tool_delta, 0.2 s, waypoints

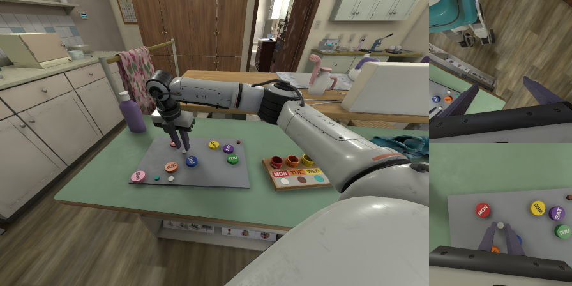R -127 380 432, 5 98 19, 97 0 -26, 27. L -392 180 39, 0 100 0, -85 0 -52, 128. Head -32 40. Camera 1363, 0 64 77, 100 0 0

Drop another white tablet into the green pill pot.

R498500510 L500500500500500500500 E501501
